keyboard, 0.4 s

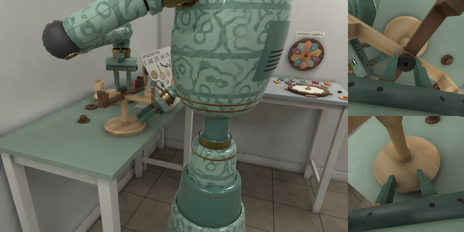R -130 399 938, -77 56 -30, -36 0 93, 44. L -193 264 915, -1 100 0, -100 -1 7, 32. Base. Camera 434, 1 38 92, 100 -2 0

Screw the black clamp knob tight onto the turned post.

L> e35 x31
